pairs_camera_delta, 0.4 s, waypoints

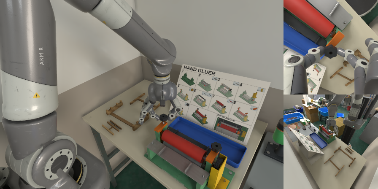R 93 94 713, 10 83 55, -98 1 17, 28, tips 0 -26 175, 30 94 176, 0 25 178, -30 96 176. Base. Camera 1518, -10 -83 -55

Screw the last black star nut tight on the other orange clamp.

position x=+1 y=+8 z=+5 grip=-15 thumb thumb_x=+0 thumb_y=+25 thumb_z=-10 index index_x=+0 index_y=+1 index_z=+0 middle middle_x=+0 middle_y=-39 middle_z=-19 ring ring_x=+0 ring_y=+1 ring_z=-1 | base forward=+0 left=+0 turn_left=+0.0
